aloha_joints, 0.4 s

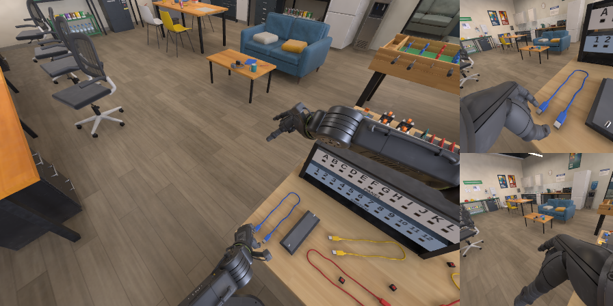R joints 67 58 -69 121 43 -54 106, 552 -132 384, 24 66 -71, 94 -34 0, 61, tips 13 -11 103, 13 88 104, 5 37 63, -9 34 56, -18 33 50. L joints -10 3 -49 99 -33 -48 85, 342 -96 53, 13 -53 -84, -97 -24 0, 24, tips 13 -14 104, 13 -64 105, 5 -37 62, -8 -34 56, -18 -33 50. Torso joints 922. Base. Head 0 48. Camera 131 -2 741, 67 0 -75, 0 -100 0
[-0.183, 0.060, -0.862, 1.728, -0.577, -0.846, 1.487, 0.30, 0.013, -0.014, 0.104, 0.013, -0.064, 0.105, 0.005, -0.037, 0.062, -0.008, -0.034, 0.056, -0.018, -0.033, 0.050, 1.168, 1.020, -1.201, 2.112, 0.752, -0.944, 1.844, 0.75, 0.013, -0.011, 0.103, 0.013, 0.088, 0.104, 0.005, 0.037, 0.063, -0.009, 0.034, 0.056, -0.018, 0.033, 0.050, 0.922, 0.000, 0.000, 0.000, -0.001, 0.839]

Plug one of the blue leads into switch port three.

[-0.184, 0.034, -0.870, 1.686, -0.604, -0.842, 1.495, 0.30, 0.013, -0.014, 0.104, 0.013, -0.064, 0.105, 0.004, -0.037, 0.062, -0.008, -0.034, 0.056, -0.018, -0.032, 0.050, 1.169, 1.019, -1.201, 2.111, 0.752, -0.944, 1.844, 0.75, 0.013, -0.010, 0.103, 0.013, 0.089, 0.104, 0.005, 0.037, 0.062, -0.009, 0.034, 0.056, -0.018, 0.033, 0.050, 0.922, 0.000, 0.000, 0.000, -0.001, 0.839]
